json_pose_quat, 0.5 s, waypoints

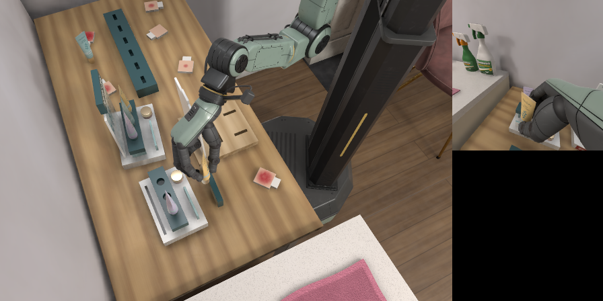R 335 437 180, -25 45 -86, 85 52 2, 17, tips 20 38 149, 31 74 150, 8 73 150, -13 52 68. Base. Camera 249 795 934, 5 -48 -88, -100 -10 0
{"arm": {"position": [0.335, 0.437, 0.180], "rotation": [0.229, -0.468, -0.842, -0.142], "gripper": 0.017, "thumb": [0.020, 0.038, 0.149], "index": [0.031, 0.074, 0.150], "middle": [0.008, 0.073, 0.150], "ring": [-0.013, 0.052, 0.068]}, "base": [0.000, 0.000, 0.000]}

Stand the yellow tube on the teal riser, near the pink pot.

{"arm": {"position": [0.430, 0.432, 0.162], "rotation": [0.248, -0.289, -0.920, -0.091], "gripper": 0.003, "thumb": [0.020, 0.049, 0.146], "index": [0.030, 0.069, 0.148], "middle": [0.008, 0.067, 0.147], "ring": [-0.013, 0.051, 0.068]}, "base": [0.001, 0.000, 0.000]}
